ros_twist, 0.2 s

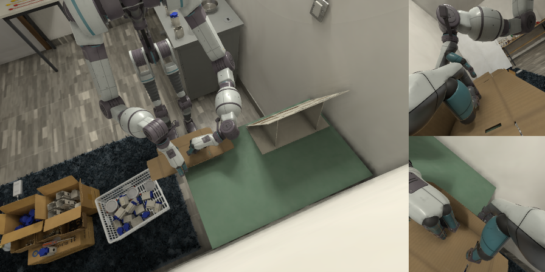R 663 -71 820, -12 -2 -99, 98 14 -12, 83, tips 22 7 153, 29 111 155, 6 109 154. L 619 8 775, 2 -55 -83, -4 83 -55, 0, tips 30 -54 100, 26 -61 154, 8 -54 93. Base. Camera 1081 0 1820, -45 9 -89, 36 93 -9

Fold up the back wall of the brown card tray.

right_twist: {linear: {x: -0.131, y: 0.005, z: -0.013}, angular: {x: 0.12, y: -0.63, z: 0.00}}
right_gripper: {position: 0.079}
right_thumb: {thumb_x: 0.000, thumb_y: 0.000, thumb_z: 0.000}
right_index: {index_x: 0.000, index_y: -0.006, index_z: -0.001}
right_middle: {middle_x: 0.000, middle_y: 0.000, middle_z: 0.000}
left_twist: {linear: {x: 0.000, y: 0.000, z: 0.000}, angular: {x: 0.00, y: 0.00, z: 0.00}}
left_gripper: {position: 0.000}
left_thumb: {thumb_x: 0.000, thumb_y: 0.000, thumb_z: 0.000}
left_index: {index_x: 0.000, index_y: 0.000, index_z: 0.000}
left_middle: {middle_x: 0.000, middle_y: 0.000, middle_z: 0.000}
cmd_vel: {linear: {x: 0.000, y: 0.000}, angular: {z: 0.00}}
